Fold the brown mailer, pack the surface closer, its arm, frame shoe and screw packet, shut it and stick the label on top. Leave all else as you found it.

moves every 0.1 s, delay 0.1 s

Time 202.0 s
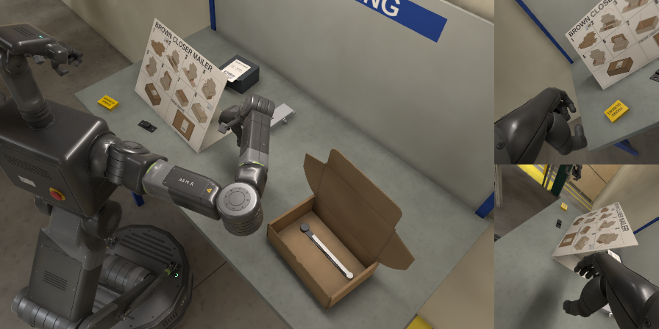C553 R487741456500600500440500580060t515509625i521584626m504584625r487585622l473587609e495695363 L344739532510599510431514429014t517473606i517432608m506456574r490460566l479461559e249704484

R524509534498498498500t500493500i500508500m500507500r500508500l500504499
R530512544497498498500t500487500i500513500m500513500r500513500l500509497
R531511543497498498500t500487500i500513500m500513500r500513500l500509496
R530510542497498498500m500508500
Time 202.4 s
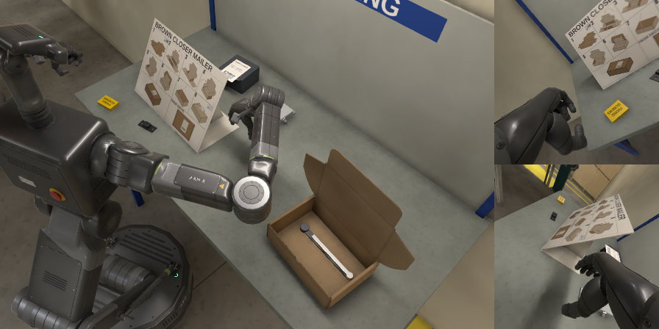C553 R499745471502600497438504578084t515497625i521597626m504596626r487597622l473594607e503711382 L344739532510599510431514429014t517473606i517432608m506456574r490460566l479461559e249704484

R529510541498498497500l499505498
R529510541498498497500l499504498e502519555
R529510540498498497500e499512554
R529510541497497497500e495507556
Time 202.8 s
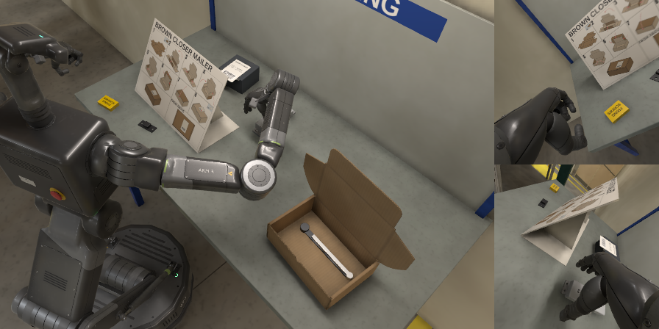C553 R511750487504600494436508576090t515494625i521600626m504599625r487600622l472597606e504720404 L344739532510599510431514429014t517473606i517432608m506456574r490460566l479461559e249704484

R530511542497497497500e492501559
R529509540498498497500
R527508537498498496500
R518505525
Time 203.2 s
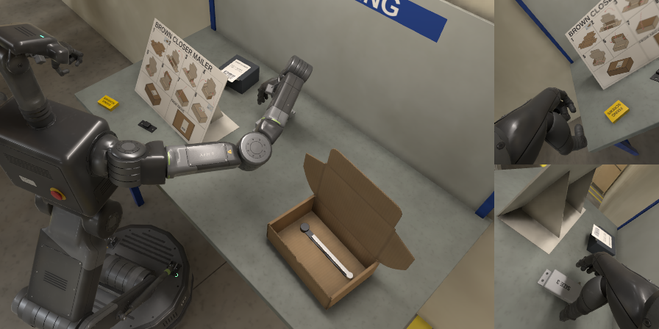C553 R523755504507599490433513573090t515494625i521600626m504599625r487600622l473596606e500719429 L344739532510599510431514429014t517473606i517432608m506456574r490460566l479461559e249705484

hold
hold
hold
hold
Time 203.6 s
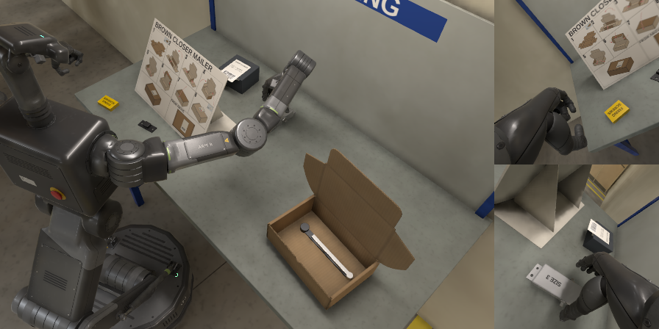C553 R525755506509599490433514573090t515494625i521600626m504599625r487600622l473596606e499717433 L344739532510599510431514429014t517473606i517432608m506456574r490460566l479461559e249705484

hold
R497514498
R495529497
R496538496
